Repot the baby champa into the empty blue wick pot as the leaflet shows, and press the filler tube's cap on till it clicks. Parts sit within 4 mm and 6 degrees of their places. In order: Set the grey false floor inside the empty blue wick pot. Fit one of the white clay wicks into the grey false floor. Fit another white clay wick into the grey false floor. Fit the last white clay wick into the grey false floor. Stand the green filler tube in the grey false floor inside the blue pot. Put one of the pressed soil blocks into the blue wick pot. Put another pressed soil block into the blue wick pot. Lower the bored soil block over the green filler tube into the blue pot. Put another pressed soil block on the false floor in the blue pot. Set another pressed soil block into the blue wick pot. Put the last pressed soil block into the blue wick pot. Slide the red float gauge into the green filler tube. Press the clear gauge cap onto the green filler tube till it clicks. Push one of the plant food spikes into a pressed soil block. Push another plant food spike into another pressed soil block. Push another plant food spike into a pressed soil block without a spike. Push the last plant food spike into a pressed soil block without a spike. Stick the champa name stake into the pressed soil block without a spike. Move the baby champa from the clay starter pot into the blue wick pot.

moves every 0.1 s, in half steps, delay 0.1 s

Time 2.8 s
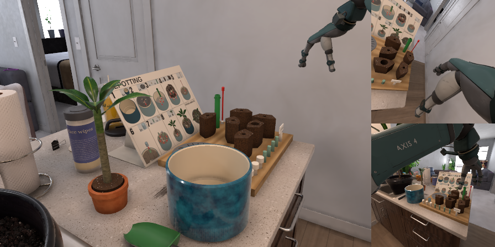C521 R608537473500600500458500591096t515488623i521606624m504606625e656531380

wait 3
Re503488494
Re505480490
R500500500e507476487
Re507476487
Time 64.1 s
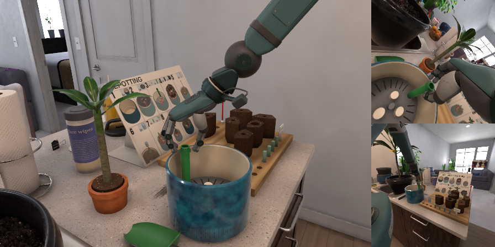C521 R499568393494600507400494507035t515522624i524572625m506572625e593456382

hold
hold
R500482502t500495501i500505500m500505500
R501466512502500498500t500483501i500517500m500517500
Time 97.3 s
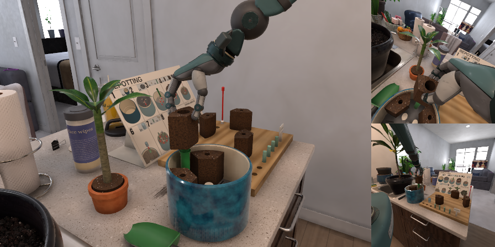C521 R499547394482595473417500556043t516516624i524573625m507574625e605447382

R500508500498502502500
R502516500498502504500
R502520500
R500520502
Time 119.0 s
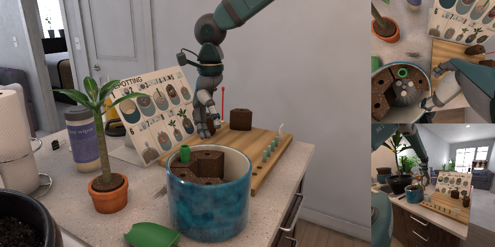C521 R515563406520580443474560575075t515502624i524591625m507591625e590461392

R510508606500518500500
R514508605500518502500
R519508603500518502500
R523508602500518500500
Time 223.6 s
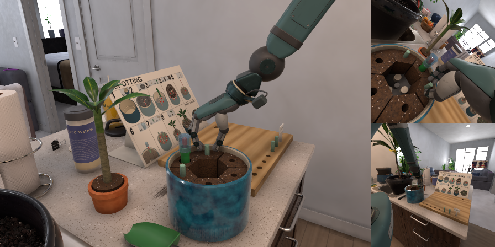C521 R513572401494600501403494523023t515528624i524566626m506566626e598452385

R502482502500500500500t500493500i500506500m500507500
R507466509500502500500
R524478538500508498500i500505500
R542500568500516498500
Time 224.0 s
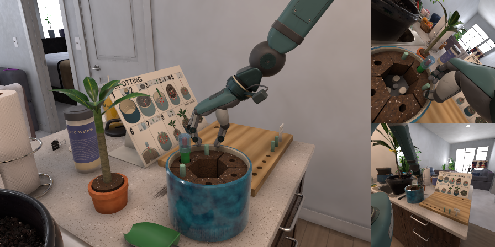C521 R514568402494600501403494523033t515524624i524570626m506571626e601450385

R554514582500520498500
R560520583500520498500
R564524583500522498500
R567526580500522498500
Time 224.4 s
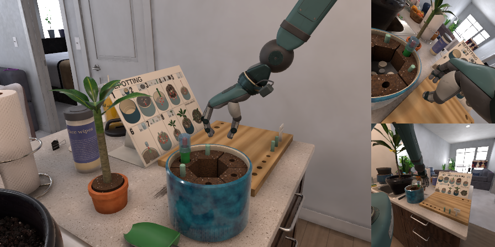C521 R525570417495600501407495536036t515522624i524572626m506573626e605449391

R571528578500522498500
R575528576500522496500
R579526571500522496500
R580528567500522498500
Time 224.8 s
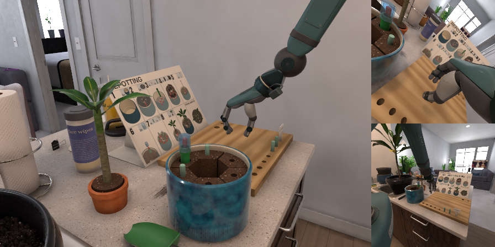C521 R540576433497600501414497551036t515522624i524572626m506573626e608449398

R584530563500522498500
R588530558500522498500
R587530552500522498500
R583530547498522498500
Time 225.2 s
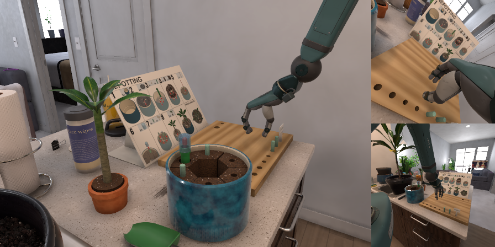C521 R558583446498600501424498565036t515522624i524572626m506573626e611451406

R565528534498516498500
R544524522500510498500
R523514512
hold
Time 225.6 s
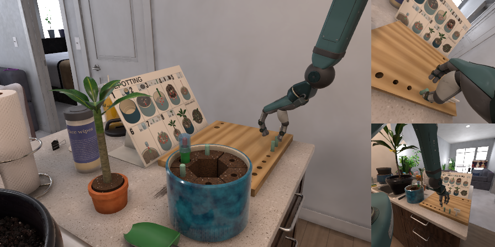C521 R571589453499600500433500574036t515522624i524572626m506573626e613453413

hold
R502498502500500500500
hold
hold
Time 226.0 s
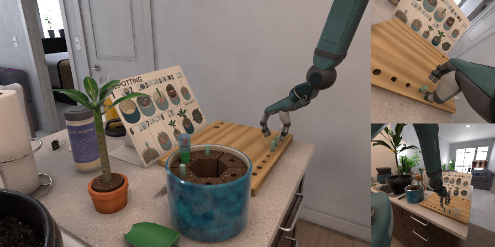C521 R573589454500600500434500575036t515522624i524572626m506573626e613453413

R500514500t500505500i500494499m500494499
R500526500
R498528502t500505500i500495500m500494500
R500526500t500504500i500497500m500495500
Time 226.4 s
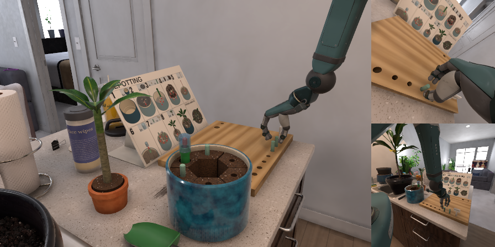C521 R573593454500600500434500575027t515526624i524567625m506568625e612455415

R500516500t500504500i500496500m500495500
Rt500504500i500496500m500495500
Rt500504500i500496500m500495500
Rt500504500i500496500m500495500
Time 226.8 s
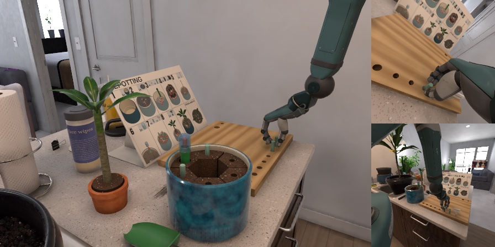C521 R572596454500600500434500575017t515530624i524563625m506561625e610458417

Rt500504500i500496500m500495500
Rt500504500i500496500
Rt500504500i500496500
Rt500503499i500499500m500498499
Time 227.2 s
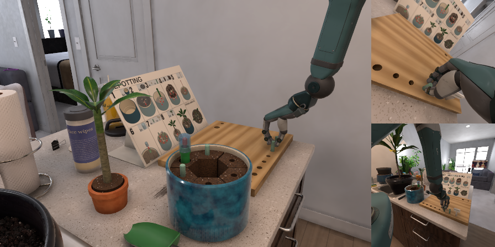C521 R572596454500600500434500575008t515535624i524558625m506556626e610458417

Rt500506498i499498499m500496498
Rt501508497i499497498m500495498
R500498500t500506498i499497499m500497499
R500482500t500504499
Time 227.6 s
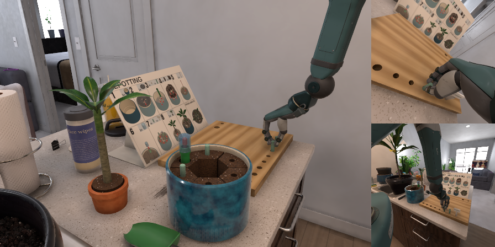C521 R572595454500600500434500575004t516537624i523557625m506555625e610458417

R500460498
R491434495500498500500
R479420488500494500500
R457422474500488500500
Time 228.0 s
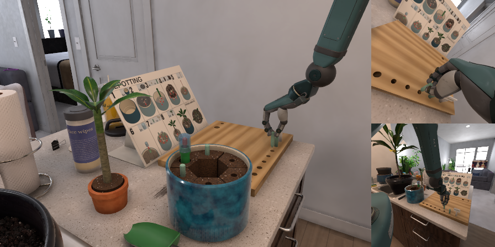C521 R571585453500600500433499574005t516536624i523557625m506555625e614452412

R440432461500482500500
R427448450500478498500
R423460443498478500500t500506498
R422468435498478500500t500507498i500497499m500497499
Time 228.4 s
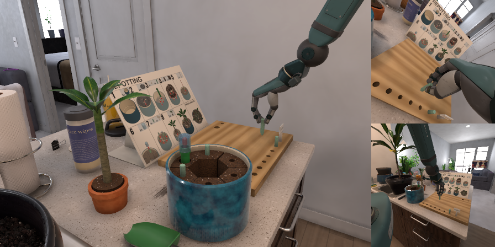C521 R558571444500600500423500563005t516536624i523557625m506555625e619445400

R421472429500476500500t500508498i500496499
R425474426500476500500t500507498
R429474422500476502500t500507498i499495499m499495498
R434476418500478502500t500507498i499495498
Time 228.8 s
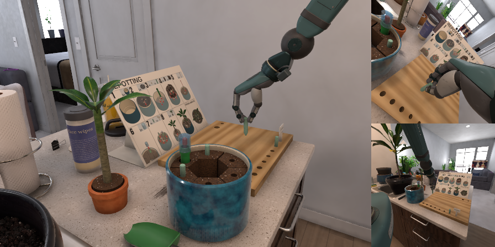C521 R542565430501600500413500549004t515537624i524557625m507555625e616443393

R438476413498478500500
R440476413498478500500m500497499
R444476411500478500500i499496499m500498499
R449476406500478500500
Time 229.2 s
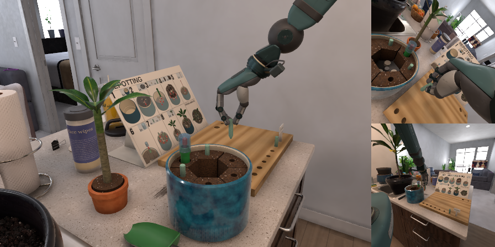C521 R528560412501600500406501533003t515537624i524556625m506553625e614443387

R453476404500478502500
R457476403500478502500t500506498
R463478401498478500500m500498499
R467484399498480500500t500505499
